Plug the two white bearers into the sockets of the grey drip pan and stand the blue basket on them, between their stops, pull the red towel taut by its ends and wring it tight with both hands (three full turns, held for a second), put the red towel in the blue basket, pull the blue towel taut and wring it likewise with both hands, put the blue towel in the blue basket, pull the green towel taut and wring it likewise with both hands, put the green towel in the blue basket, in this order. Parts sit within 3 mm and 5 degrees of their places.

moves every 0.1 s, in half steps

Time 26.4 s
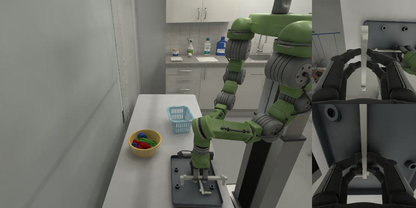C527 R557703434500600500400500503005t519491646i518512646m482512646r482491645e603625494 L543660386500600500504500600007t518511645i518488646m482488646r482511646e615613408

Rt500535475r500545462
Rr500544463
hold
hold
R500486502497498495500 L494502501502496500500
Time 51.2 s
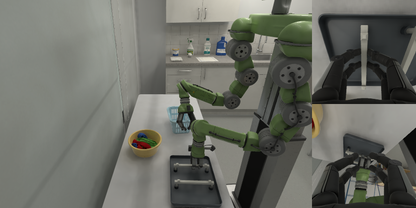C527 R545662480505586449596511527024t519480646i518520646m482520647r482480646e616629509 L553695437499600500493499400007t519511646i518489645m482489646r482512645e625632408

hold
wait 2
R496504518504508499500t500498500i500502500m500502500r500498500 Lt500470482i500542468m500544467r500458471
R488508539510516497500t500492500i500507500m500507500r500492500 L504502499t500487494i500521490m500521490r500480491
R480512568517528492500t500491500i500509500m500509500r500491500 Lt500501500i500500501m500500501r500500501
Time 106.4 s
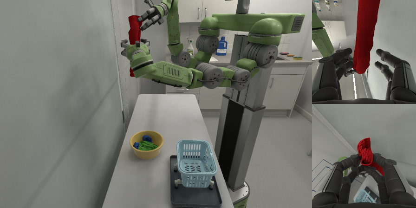C527 R483516483440534428445548569003t518492646i518511646m482504647r482495647e539568538 L476537468478486597402500478056t518536647i518464647m482464647r482536646e557566440

L498484529t500490498i500514497m500514497r500486497
L501488522t500498500i500502500m500502500r500498500
L502492513t500491499i500512498m500512498r500488498
L502496507t500503501i500496501m500496501r500504501
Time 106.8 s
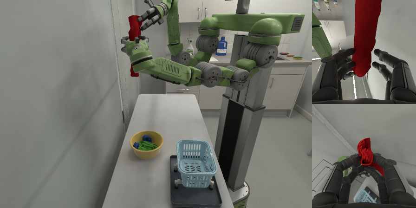C527 R483516483440534428445548569003t518492646i518511646m482504647r482495647e539568538 L475534473478486597402500478044t518531646i518471646m482471646r482530645e557565442

hold
Li500494501
Lr500503501
hold
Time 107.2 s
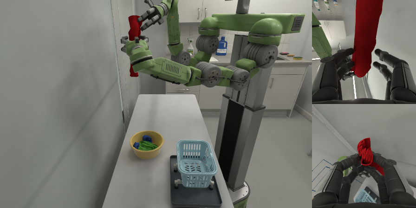C527 R483516483440534428445548569003t518492646i518511646m482504647r482495647e539568538 L475534473478486597402500478049t518533647i518468646m482468646r482532646e557565442

hold
L506498502
hold
hold
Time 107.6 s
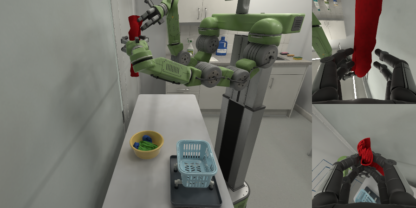C527 R483516483440534428445548569003t518492646i518511646m482504647r482495647e539568538 L475534473478486597402500478049t518533647i518468646m482468646r482533647e557565443

hold
hold
hold
hold
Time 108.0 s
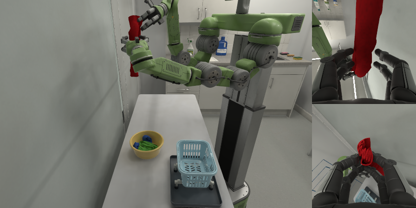C527 R483516483440534428445548569003t518492646i518511646m482504647r482495647e539568538 L475534473478486597402500478049t518533647i518468646m482468646r482533647e557565443

hold
Lt500495500i500505500m500505500r500495500
hold
Lt500495500r500495500
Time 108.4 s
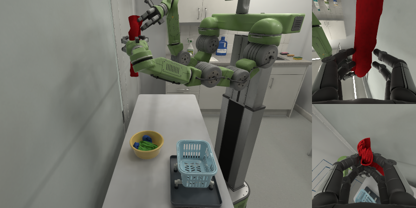C527 R483516483440534428445548569003t518492646i518511646m482504647r482495647e539568538 L475534473478486597402500478042t518529647i518471646m482471646r482529647e557565443

Lt500495500i500505500m500504500r500495500
Lt500495500i500505500m500504500r500495500
Lt500495500m500504500r500495500
Lt500495500i500505500m500504500r500495500
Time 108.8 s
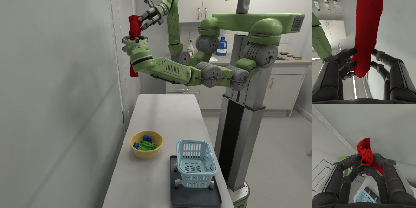C527 R483516483440534428445548569003t518492646i518511646m482504647r482495647e539568538 L475534473478486597402500478032t518524647i518476646m482475646r482525647e557565443

Lt500495500i500505500m500504500r500495500
Lt500495500m500504500r500495500
Lt500495500i500505500m500504500r500495500
Lt500495500i500504500m500504500r500495500
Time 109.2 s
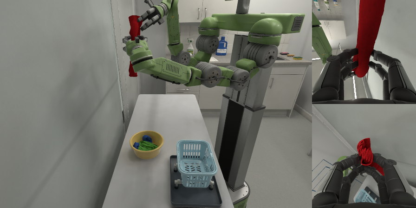C527 R483516483440534428445548569003t518492646i518511646m482504647r482495647e539568538 L475534473478486597402500478020t518517647i518481646m482480646r482518647e557565443

Lt500495500i500505500m500504500r500495500
Lt500495500i500505500m500504500r500495500
Lt500495500i500505500m500504500r500495500
Lt500495500i500505500m500504500r500495500
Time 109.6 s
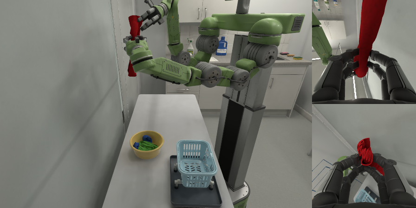C527 R483516483440534428445548569003t518492646i518511646m482504647r482495647e539568538 L475534473478486597402500478008t518511647i518487647m482484646r482513647e557565443

Lt500495500i500505500m500504500r500494500
Lt500495500i500505500m500505500r500494500
Lt500495500i500505500m500505500r500494500
Lt500495500i500505500m500505500r500493499
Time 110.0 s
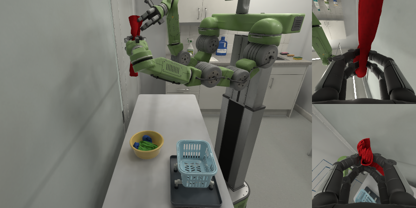C527 R483516483440534428445548569003t518492646i518511646m482504647r482495647e539568538 L475534473478486597402500478001t518507648i518490647m482488647r482509648e557565443

Lt500493499i500507499m500506500r500493499
Li500508499r500492499
Lt500497498i500504498m500507499
Lt500488494i500515493m500514494r500485492
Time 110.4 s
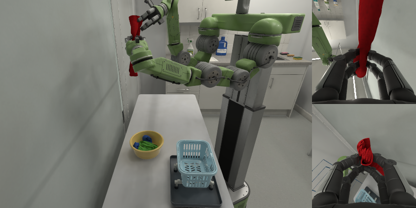C527 R483516483440534428445548569003t518492646i518511646m482504647r482495647e539568538 L475534473478486597402500478001t518507648i518490648m482488648r482508649e557565443

Lt500473484i500535478m500534479r500464476
Lt500462473i500549460m500548461r500451457
Lt500459468i500553453m500551455r500448450
Lr500448451
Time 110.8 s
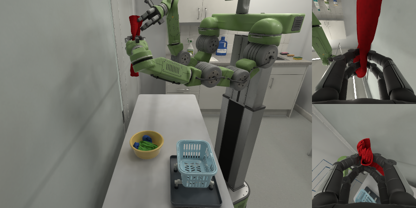C527 R483516483440534428445548569003t518492646i518511646m482504647r482495647e539568538 L475534473478486597402500478000t518505648i518490648m482490647r482507648e557565443

Lm500550456
hold
hold
hold
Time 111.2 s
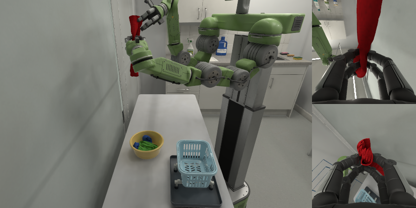C527 R483516483440534428445548569003t518492646i518511646m482504647r482495647e539568538 L475534473478486597402500478000t518505648i518490648m482490647r482507648e557565443

Lm500550457
hold
hold
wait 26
L504506493
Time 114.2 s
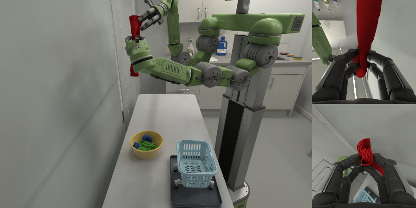C527 R483516483440534428445548569003t518492646i518511646m482504647r482495647e539568538 L475534473478486597402500478000t518505648i518490648m482490647r482507648e557565443

L506512487
L506516481
L505520479
L503522478t500460469
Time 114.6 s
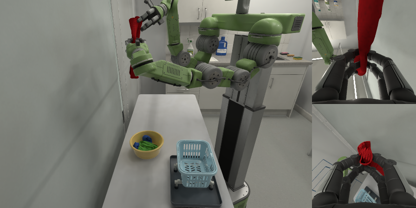C527 R483517482440535428446548569003t518492646i518511646m482504647r482495647e539569538 L476537470478486597402500478000t518505648i518490648m482490647r482507648e557566441

L503526478
L504530476
L503532473
L501528479
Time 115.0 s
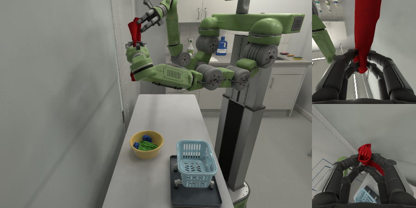C527 R482518481441536428446548569003t517492647i518511646m482504647r482495647e539569537 L476540466479486597402499479000t518505648i518490648m482490647r482507648e557567439

hold
L501518490
hold
hold
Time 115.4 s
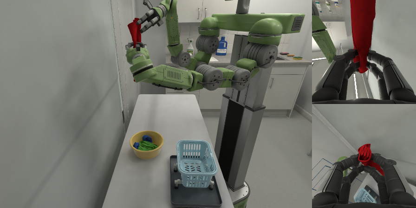C527 R482519481441537428446548569003t517492647i518511646m482504647r482495647e539569537 L476540465479486597402499479000t518505648i518490648m482490647r482507648e557567438

hold
hold
hold
hold
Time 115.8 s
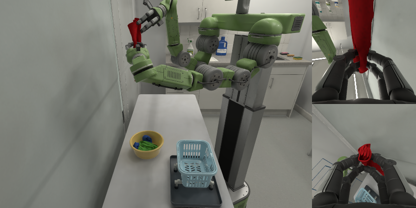C527 R482519481441537428446548569003t517492647i518511646m482504647r482495647e539569537 L476540465479486597402499479000t518505648i518490648m482490647r482507648e557567438

hold
hold
hold
hold
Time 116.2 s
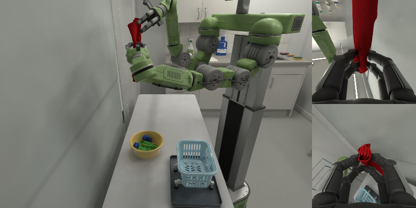C527 R482519481441537428446548569003t517492647i518511646m482504647r482495647e539569537 L476540465479486597402499479000t518505648i518490648m482490647r482507648e557567438

hold
hold
hold
hold
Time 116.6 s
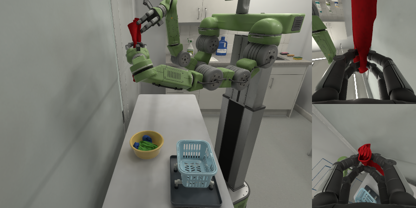C527 R482519481441537428446548569003t517492647i518511646m482504647r482495647e539569537 L476540465479486597402499479000t518505648i518490648m482490647r482507648e557567438

hold
hold
hold
hold
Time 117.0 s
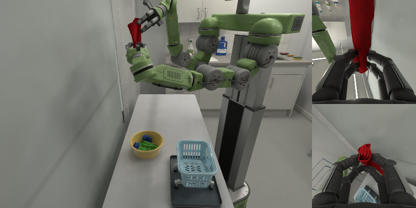C527 R482519481441537428446548569003t517492647i518511646m482504647r482495647e539569537 L476540465479486597402499479000t518505648i518490648m482490647r482507648e557567438

hold
hold
hold
hold
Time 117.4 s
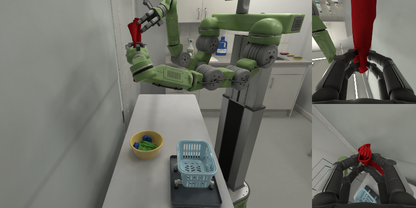C527 R482519481441537428446548569003t517492647i518511646m482504647r482495647e539569537 L476540465479486597402499479000t518505648i518490648m482490647r482507648e557567438

hold
hold
hold
hold
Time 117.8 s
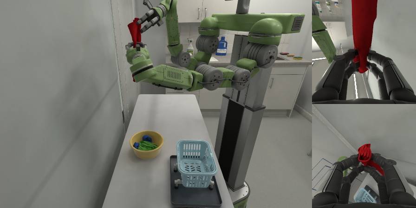C527 R482519481441537428446548569003t517492647i518511646m482504647r482495647e539569537 L476540465479486597402499479000t518505648i518490648m482490647r482507648e557567438

hold
hold
hold
hold
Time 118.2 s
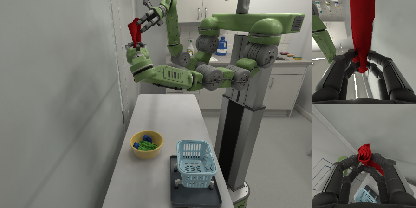C527 R482519481441537428446548569003t517492647i518511646m482504647r482495647e539569537 L476540465479486597402499479000t518505648i518490648m482490647r482507648e557567438

hold
hold
hold
hold
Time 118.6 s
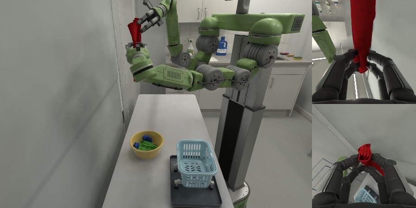C527 R482519481441537428446548569003t517492647i518511646m482504647r482495647e539569537 L476540465479486597402499479000t518505648i518490648m482490647r482507648e557567438

hold
hold
hold
hold
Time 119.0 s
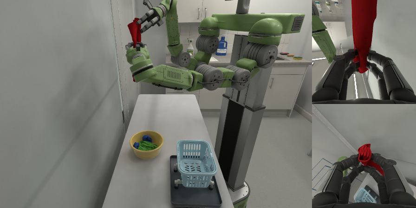C527 R482519481441537428446548569003t517492647i518511646m482504647r482495647e539569537 L476540465479486597402499479000t518505648i518490648m482490647r482507648e557567438

hold
hold
hold
hold
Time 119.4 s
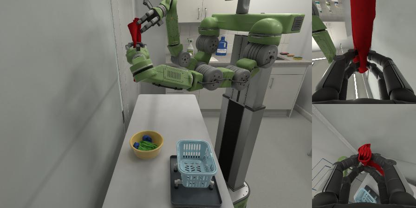C527 R482519481441537428446548569003t517492647i518511646m482504647r482495647e539569537 L476540465479486597402499479000t518505648i518490648m482490647r482507648e557567438

hold
hold
hold
hold
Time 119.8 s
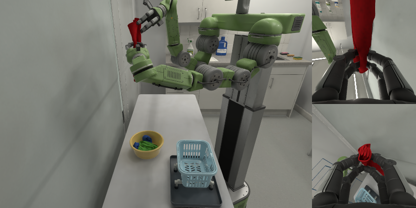C527 R482519481441537428446548569003t517492647i518511646m482504647r482495647e539569537 L476540465479486597402499479000t518505648i518490648m482490647r482507648e557567438

hold
hold
hold
hold
hold
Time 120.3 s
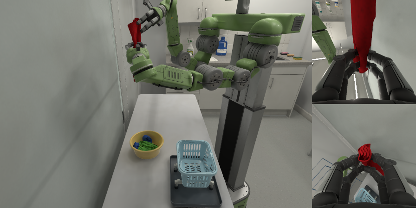C527 R482519481441537428446548569003t517492647i518511646m482504647r482495647e539569537 L476540465479486597402499479000t518505648i518490648m482490647r482507648e557567438

hold
hold
hold
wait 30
L499506504
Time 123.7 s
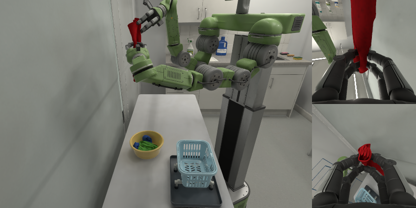C527 R482519481441537428446548569003t517492647i518511646m482504647r482495647e539569537 L476540465479486597402499479000t518505648i518490648m482490647r482507648e557567438

L499494516
L500484525
L499480527
L500480525
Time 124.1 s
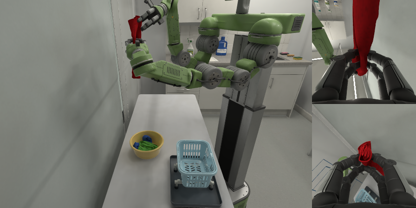C527 R483516483440534428445548569003t518492646i518511646m482504647r482495647e539568538 L475536471478486597402500478000t518505648i518490648m482490647r482507648e557567441

L500484519
L503490510
hold
L504498501
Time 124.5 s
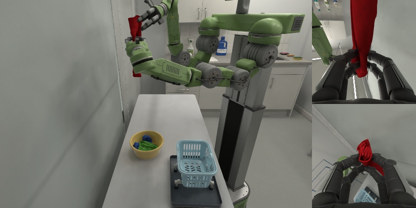C527 R483516483440534428445548569003t518492646i518511646m482504647r482495647e539568538 L475535472478486597402500478000t518505648i518490648m482490647r482507648e557566442

hold
hold
hold
hold
